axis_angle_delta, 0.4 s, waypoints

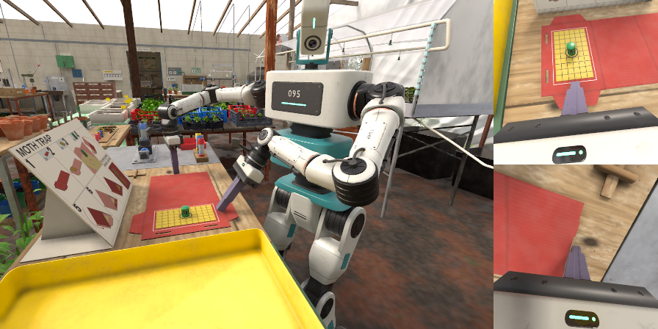R 360 -457 13, -6 -1 -100, -26 -97 2, 0. L 401 -52 19, 52 -28 -81, -40 -91 6, 0. Base. Camera 807 537 403, -62 -72 -32, -76 65 1

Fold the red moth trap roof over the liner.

right position: 0.5 0.6 0.2
left position: 0.1 0.1 -0.9; rotation: 0.49 0.87 -0.01 1.0; gripper: 0.0
base: 0.0 0.0 -0.1
